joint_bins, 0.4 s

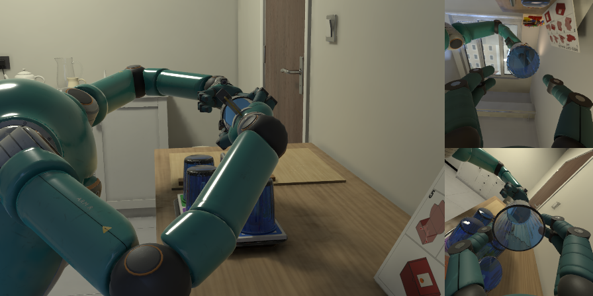R joints 70 69 -18 119 140 -41 -3, 461 -45 258, 1 100 -2, 71 1 70, 69, tips 0 -44 145, 12 41 147, -12 42 146. L joints 94 94 -57 118 10 41 -3, 456 82 267, 0 -100 0, 100 0 0, 81, tips 0 50 145, 12 -48 147, -12 -48 147. Torso joints 317. Base. Camera 296 -1071 436, 12 97 -22, 99 -12 -1

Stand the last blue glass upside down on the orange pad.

127 128 126 129 134 132 122 109 128 128 128 128 128 128 128 128 128 127 128 128 128 128 128 128 164 128 128 128 128 128 128 128 128 128 129 128 128 128
